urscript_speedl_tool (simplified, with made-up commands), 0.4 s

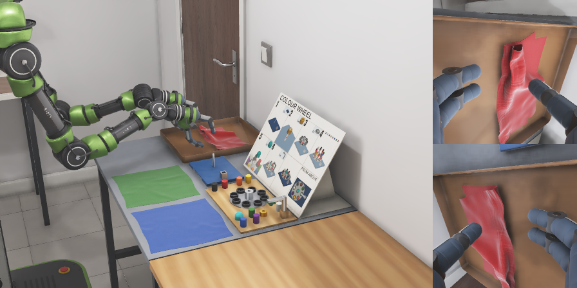R -60 903 2125, 56 80 22, -75 60 -29, 50, tips 0 -34 146, 12 33 147, -12 33 147. L -125 904 2291, 56 80 21, 75 -60 29, 51, tips 0 35 146, 12 -34 147, -12 -34 147. Base. Camera 972, -1 40 92, 100 2 0

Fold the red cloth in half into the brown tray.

right: speedl(in_tool([-0.003, 0.021, -0.086, -0.21, 0.00, 0.00]), a=5)
right: rq_move(139)
right: set_thumb([0.000, -0.007, 0.000])
right: set_index([0.000, 0.005, 0.000])
right: set_middle([0.000, 0.005, 0.000])
left: speedl(in_tool([0.006, -0.019, -0.086, 0.23, 0.00, 0.00]), a=5)
left: rq_move(142)
left: set_thumb([0.000, 0.003, 0.000])
left: set_index([0.000, -0.003, 0.000])
left: set_middle([0.000, -0.003, 0.000])
set_base([0.000, 0.000, 0.000])
